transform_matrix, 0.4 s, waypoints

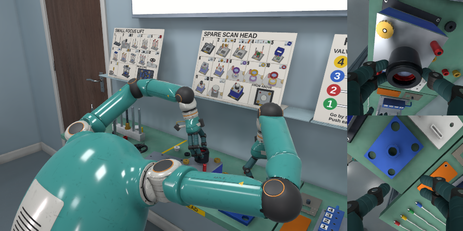R 369 -418 154, 1 0 -100, 71 -71 1, 48, tips 0 -33 145, 12 32 147, -12 32 146. L 391 -161 164, 9 -31 -95, 97 26 1, 50, tips 0 34 145, 12 -34 146, -12 -33 146. Base. Camera -390 -673 651, 72 61 -34, 65 -76 0
right matrix: 0.706 0.708 0.005 0.369 0.708 -0.706 -0.003 -0.418 0.001 0.006 -1.000 0.154; gripper: 0.048; thumb: 0.000 -0.033 0.145; index: 0.012 0.032 0.147; middle: -0.012 0.032 0.146
left matrix: -0.242 0.966 0.089 0.391 0.914 0.258 -0.314 -0.161 -0.327 0.005 -0.945 0.164; gripper: 0.050; thumb: 0.000 0.034 0.145; index: 0.012 -0.034 0.146; middle: -0.012 -0.033 0.146
base: 0.000 0.000 0.000

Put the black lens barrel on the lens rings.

right matrix: 0.706 0.708 0.005 0.369 0.708 -0.706 -0.004 -0.418 0.001 0.006 -1.000 0.154; middle: -0.012 0.031 0.146
left matrix: -0.242 0.966 0.089 0.391 0.914 0.258 -0.314 -0.161 -0.327 0.005 -0.945 0.156; gripper: 0.035; thumb: 0.000 0.011 0.139; index: 0.012 -0.016 0.142; middle: -0.012 -0.016 0.142
